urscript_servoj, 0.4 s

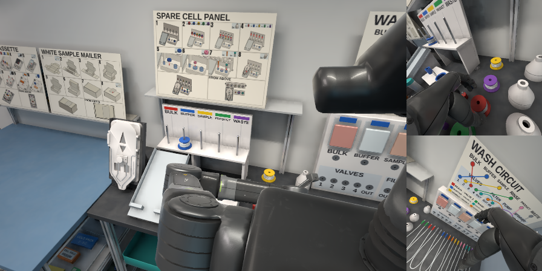R joints 109 44 -58 98 -101 110 -132, 449 -229 1344, -1 0 -100, 100 0 -1, 96, tips 15 -12 123, 21 106 124, 4 106 125, -13 107 122, -28 104 102. L joints 59 28 -90 104 15 -99 137, 480 119 872, 33 -13 -93, -59 -80 -10, 64, tips 15 -7 125, 24 -86 125, 6 -85 126, -10 -41 66, -21 -39 60. Torso joints 364. Base. Camera -209 125 1567, 80 28 -53, 32 -95 -2
servoj([1.9090, 0.7758, -1.0127, 1.7030, -1.7548, 1.9273, -2.3077]) # right
rq_move(0) # right
set_thumb([0.015, -0.012, 0.123]) # right
set_index([0.021, 0.106, 0.124]) # right
set_middle([0.004, 0.106, 0.125]) # right
set_ring([-0.013, 0.107, 0.122]) # right
set_little([-0.028, 0.104, 0.102]) # right
servoj([1.0221, 0.4871, -1.5727, 1.8235, 0.2658, -1.7350, 2.3988]) # left
rq_move(85) # left
set_thumb([0.015, -0.007, 0.125]) # left
set_index([0.024, -0.086, 0.125]) # left
set_middle([0.006, -0.085, 0.126]) # left
set_ring([-0.010, -0.041, 0.066]) # left
set_little([-0.021, -0.039, 0.060]) # left
set_torso([0.364])
set_base([0.000, 0.000, 0.0000])

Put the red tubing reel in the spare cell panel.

servoj([0.9875, 0.4769, -1.5862, 1.7805, 0.2300, -1.6974, 2.4117]) # left
rq_move(119) # left
set_thumb([0.015, -0.013, 0.125]) # left
set_index([0.024, -0.078, 0.125]) # left
set_middle([0.006, -0.077, 0.126]) # left
set_little([-0.021, -0.040, 0.059]) # left
set_base([0.000, 0.000, 0.0002])
